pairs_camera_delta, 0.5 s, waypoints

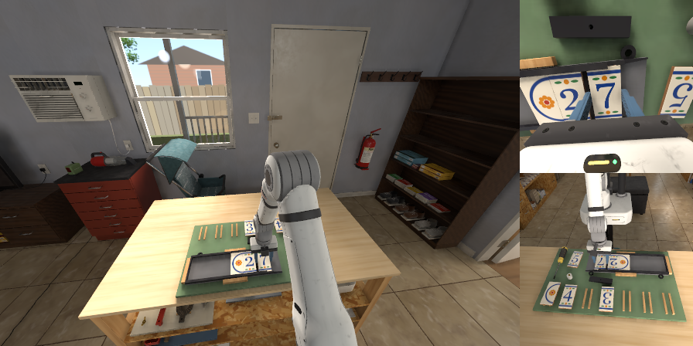R 17 388 782, 1 88 48, 99 -6 10, 54. Camera 749, 0 -88 -48

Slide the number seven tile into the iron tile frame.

position x=-22 y=+3 z=-1 rotation rx=+0.0 ry=-0.3 rz=+0.4 grip=+15
